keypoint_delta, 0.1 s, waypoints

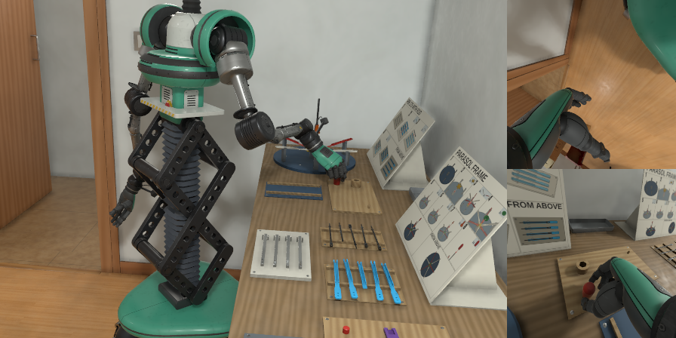R 328 628 1745, 28 91 31, 71 2 -71, 19, tips 15 23 124, 15 71 126, 6 43 75, -10 41 66, -22 40 59. L -556 938 1981, -60 51 -62, 1 -76 -65, 96, tips 15 12 123, 21 -106 124, 4 -106 125, -13 -107 122, -28 -104 102. Base. Camera 1426, 1 33 94, 100 -4 0

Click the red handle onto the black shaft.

R498502500499500502505500496t500500500i500500500m500500500r500500499l500500499 L500500500t500500500 B500500500
